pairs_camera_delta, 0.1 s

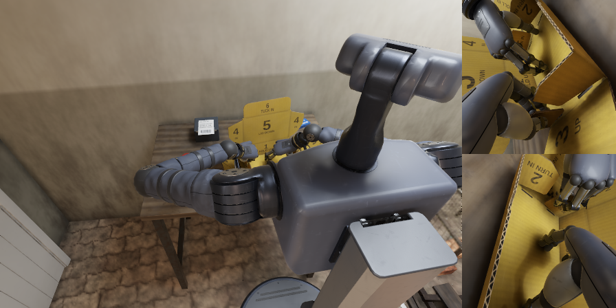R 220 35 1198, 3 56 83, -100 -4 6, 92, tips 9 -7 124, 20 101 124, 6 99 125, -10 41 64, -22 40 58. L 66 24 1175, -13 26 96, -95 24 -20, 0, tips 12 -40 124, 24 -51 124, 4 -52 124, -10 -43 56, -22 -41 51. Base. Camera 873, -4 -72 -69

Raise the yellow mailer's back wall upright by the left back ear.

R: position x=+7 y=+12 z=+11 rotation rx=-1.3 ry=+1.1 rz=-1.2 grip=-15 thumb thumb_x=+6 thumb_y=+4 thumb_z=+1 index index_x=+4 index_y=-4 index_z=+2 middle middle_x=+1 middle_y=-1 middle_z=+0 ring ring_x=+0 ring_y=+0 ring_z=-1 little little_x=+0 little_y=+0 little_z=+0 | L: position x=-1 y=+4 z=+6 rotation rx=-1.1 ry=+0.0 rz=-0.2 thumb thumb_x=+11 thumb_y=-32 thumb_z=-15 index index_x=-3 index_y=+10 index_z=-5 middle middle_x=+1 middle_y=+14 middle_z=-7 ring ring_x=+0 ring_y=+0 ring_z=+0 little little_x=+0 little_y=+0 little_z=+0 | base forward=+0 left=+0 turn_left=+0.0
